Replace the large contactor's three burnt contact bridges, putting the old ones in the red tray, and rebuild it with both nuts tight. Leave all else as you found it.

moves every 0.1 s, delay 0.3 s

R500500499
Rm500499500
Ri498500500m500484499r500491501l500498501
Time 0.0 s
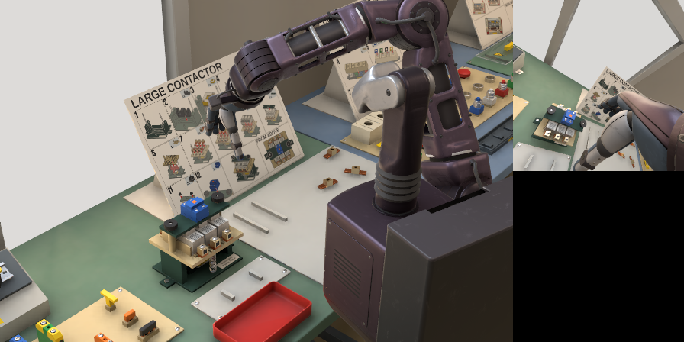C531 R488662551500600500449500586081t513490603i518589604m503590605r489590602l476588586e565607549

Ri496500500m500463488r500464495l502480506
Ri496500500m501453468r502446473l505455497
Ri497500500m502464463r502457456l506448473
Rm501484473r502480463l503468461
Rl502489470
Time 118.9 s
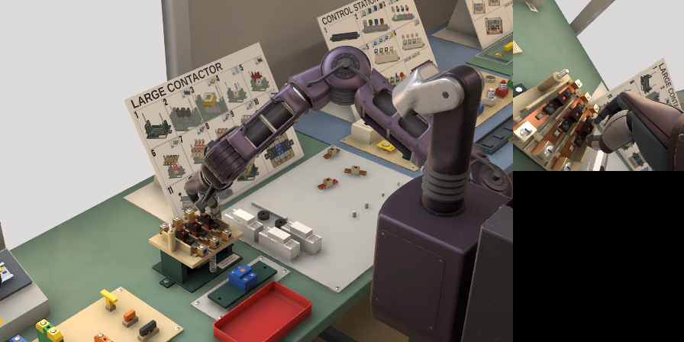C531 R477715572520596522426500568009t513524605i513553605m505537562r492534556l482533551e541642573

Rt501509497i502489497m500500497r500500498l500500498
Rt501512496i502486495
Rr500500497l501500498
Rt501514496i502486495m500500497l501500498
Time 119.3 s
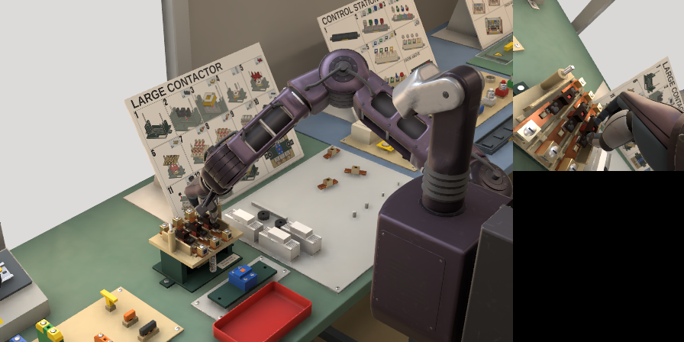C531 R477716572520596522426500568007t513525605i513552606m505537562r492533555l482533550e541643573

Rr500500498
Rm500500497r500500498l500500498
hold
Rm500500497r500500498l500500498
R501496499
R501490499m500500498r500500498l500500498
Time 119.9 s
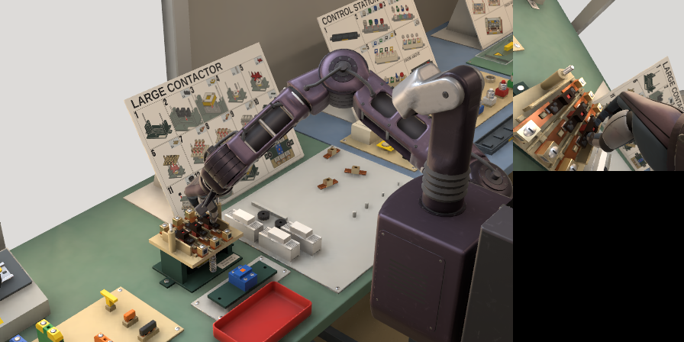C531 R477716572520596522426500568006t513525605i513551605m506537557r492533551l483533546e541643573

R501483497500499501500m500500498l500501498e505488497
R503480493500498501500
R510481483500495500500m500501499r499501499
R518487468500491500500
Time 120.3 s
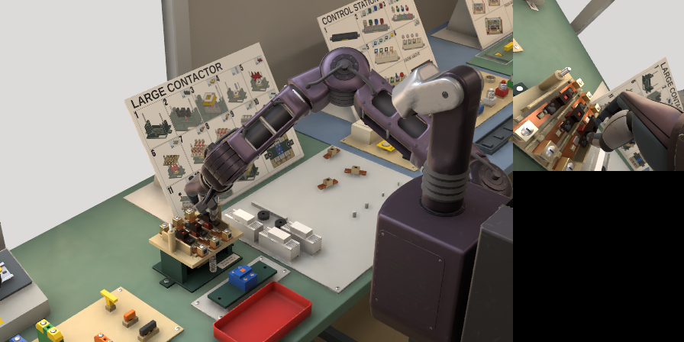C531 R477713572519596522426500567006t513526605i513551605m506537554r492533549l482533544e542641573

R526496454500486500500
R532504443500483500500e504485490
R535511440500482499500e498488485
R535516439500481499500t502514495r500501499l500501499e491494482
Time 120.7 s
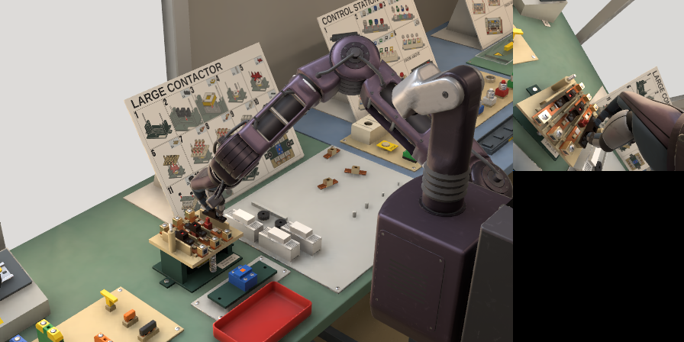C531 R483708561516596524418499558007t513526605i513551605m506538553r491534548l482534543e546635571

R533524442500482499500e482506483
R531533446500483499500e471529491
R525540456499486500500e467546496
R516544470499490500500e470544493
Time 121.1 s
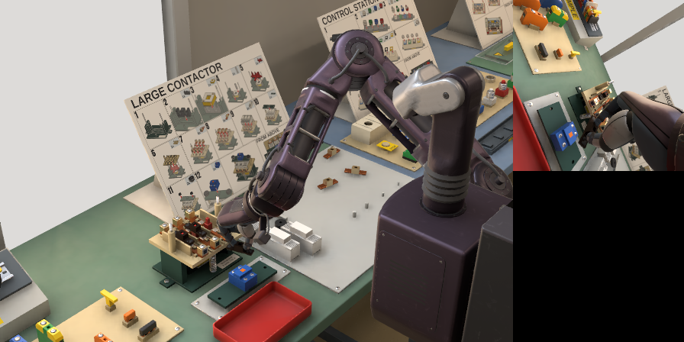C531 R496714538510596528407499536007t513526604i513551605m506538553r492535547l482535543e542632565

R509541483e477532487
R505531492500498500500e485521489
R502518497
hold
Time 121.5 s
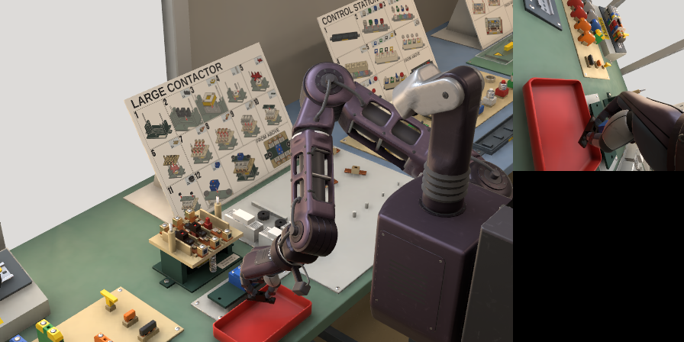C531 R504731524506596529402500522007t513526604i513551605m506538553r492535547l482535542e530648561

Rt500507498i501493498r500501500
Rt500501500i500499500r500500499
Rt500498500i500502500r500499500
R500499499t500496500i500504500r500499500
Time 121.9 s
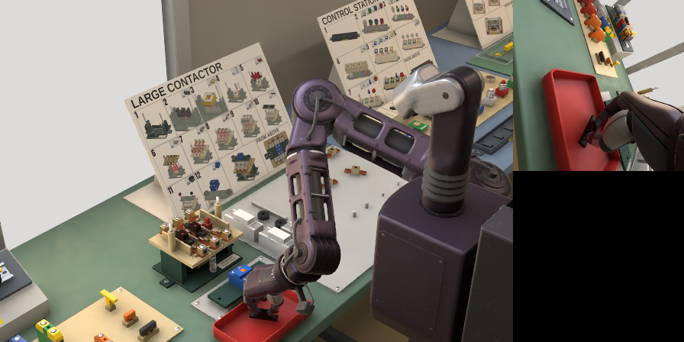C531 R504735524505596528402499521007t513526604i513551605m506538553r492535547l482535542e528651560

Rt500493500i500508500m500500502r500500501l500499501
Ri500507500m500499505r500500505l500499502
Rt500497500m500498506r500499504l500498505
R500498500i500501500m500499506
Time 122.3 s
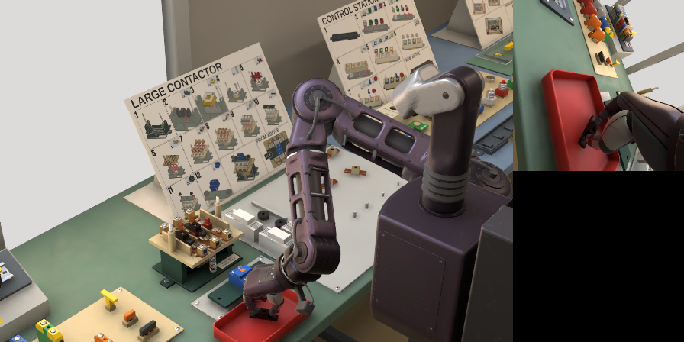C531 R504735524505596528402499521013t513521604i513556605m506538553r492534547l482535543e528651560

R500492500m499500504r500501503l500500502
R501483501m499500503r500500504l501500501
R502474510500498500500l501500501e517484519
R503469522500495500500m500500501r500500502e529473527
